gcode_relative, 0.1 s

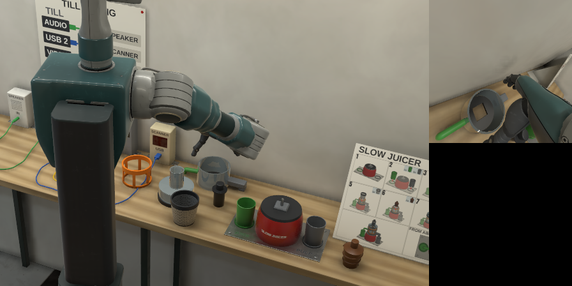R 556 -271 881, 0 0 -100, 30 -95 0, 96, tips 15 -24 117, 21 118 117, 4 118 118, -13 119 115, -28 113 96. Base. Camera -1188 -295 1989, 85 1 -52, 5 -100 6

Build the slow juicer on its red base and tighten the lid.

G91 G1 X1.7 Y1.6 Z-4.3 A0.2 B-0.1 C-0.3 S96.0
